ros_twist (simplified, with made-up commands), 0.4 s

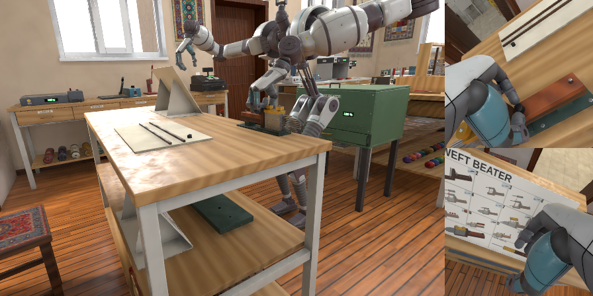R 597 -334 1094, -26 16 -95, 96 0 -27, 50, tips 21 23 153, 30 93 155, 6 93 155. L 581 476 882, -1 0 -100, -99 -11 1, 6, tips 24 -39 134, 26 -77 135, 9 -54 93. Camera 1108 1272 1034, -39 -88 -29, -91 42 -4

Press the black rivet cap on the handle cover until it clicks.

right_twist: {linear: {x: 0.000, y: 0.000, z: 0.000}, angular: {x: 0.00, y: 0.00, z: 0.00}}
right_gripper: {position: 0.051}
right_thumb: {thumb_x: 0.000, thumb_y: 0.000, thumb_z: 0.000}
right_index: {index_x: 0.000, index_y: 0.000, index_z: 0.000}
right_middle: {middle_x: 0.000, middle_y: 0.000, middle_z: 0.000}
left_twist: {linear: {x: 0.000, y: 0.000, z: 0.000}, angular: {x: 0.00, y: 0.00, z: 0.00}}
left_gripper: {position: 0.001}
left_thumb: {thumb_x: 0.000, thumb_y: -0.004, thumb_z: -0.002}
left_index: {index_x: 0.000, index_y: 0.002, index_z: -0.001}
left_middle: {middle_x: 0.000, middle_y: 0.000, middle_z: 0.000}
